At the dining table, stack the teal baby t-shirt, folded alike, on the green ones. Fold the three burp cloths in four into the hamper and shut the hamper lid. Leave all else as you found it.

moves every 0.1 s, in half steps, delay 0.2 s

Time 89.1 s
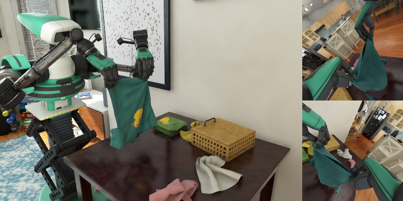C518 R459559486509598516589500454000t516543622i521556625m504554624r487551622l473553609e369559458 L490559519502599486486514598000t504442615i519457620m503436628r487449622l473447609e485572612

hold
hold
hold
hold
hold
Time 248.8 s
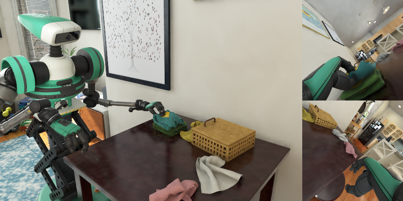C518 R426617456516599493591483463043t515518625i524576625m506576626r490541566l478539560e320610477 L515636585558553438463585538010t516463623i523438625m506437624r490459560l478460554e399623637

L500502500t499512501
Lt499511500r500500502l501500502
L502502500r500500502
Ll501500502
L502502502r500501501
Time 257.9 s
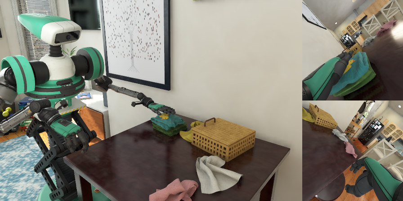C518 R426617456516599493591483463043t515518625i524576625m506576626r490541566l478539560e320610477 L516643582536585461443553563030t556397575i527356596m505346602r483356600l460378586e418603664

L544454469514502513500r499500500
L548466468512502510500r500501501
L551474464508502510500r500501501
L556478459508504510500
L560482460509504508500
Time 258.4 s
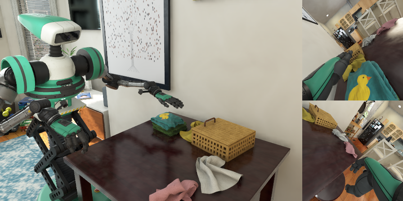C518 R426617456516599493591483463043t515518625i524576625m506576626r490541566l478539560e320610477 L525629576526592471439539569030t555396574i527356596m505346602r482354597l460378585e437600661

L560488462509502506500
L551494466507502505500
L541498473505502505500
L526500482
hold
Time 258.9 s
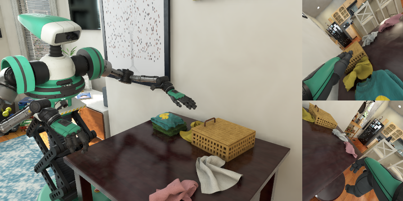C518 R426617456516599493591483463043t515518625i524576625m506576626r490541566l478539560e320610477 L542623566517596480438527574030t555396574i527356596m505346602r482355597l460378585e460589654

hold
hold
hold
R500512500e501504494 L500512500500500500500e502506500
R500528500e500518490 L500530500e502526498
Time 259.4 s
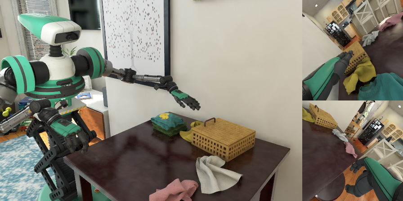C518 R426617456516599493591483463043t515518625i524576625m506576626r490541566l478539560e320610477 L545623564516597481438525575030t555396574i527356596m505346602r482355597l460378585e463589651

R500546500502500502500e501534486 L500548498502500502500e503546496
R500556498e499540486 L500556498e501556496
R500556498e496540487 L502556500e498558498
R500546500e498540487 L500546502e498554498
R500534502e501536484 L500532500e498552498
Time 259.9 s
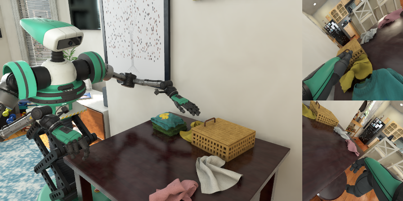C518 R426624456515599494591484463043t515518625i524576625m506576626r490541566l478539560e319616475 L545631564515597481438524575030t555396574i527356596m505346602r482355597l460378585e463598650

R498520502498500498500e504532478 L500520500498500498500e500550498
R498506500e503516482 L500504500e500534498
R500498500
hold
hold
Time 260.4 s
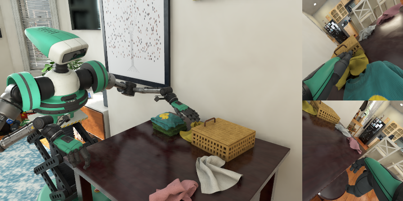C518 R426634456516599494591483463043t515518625i524576625m506576626r490541566l478539560e319626471 L545640564516597481438525575030t555396574i527356596m505346602r482355597l460378585e462612649

hold
L503508496
L505510493
L510514490500502500500
L512516488502504500500
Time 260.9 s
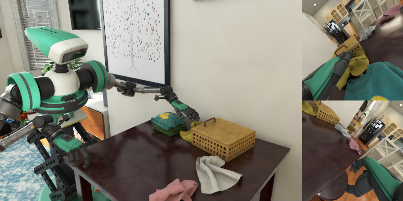C518 R426633456516599493591483463043t515518625i524576625m506576626r490541566l478539560e319625471 L545640563516597481438525575030t555396574i527356596m505346602r482355597l460378585e462612649

L513518486
L513518486502502500500
L510516490
L507510493500502500500
L503506496
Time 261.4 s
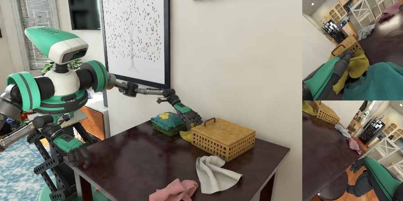C518 R426633456516599493591483463043t515518625i524576625m506576626r490541566l478539560e319625471 L548643560515597481440524576030t555396574i527356596m505346602r482355597l460378585e466612645

L500504498
hold
hold
hold
hold
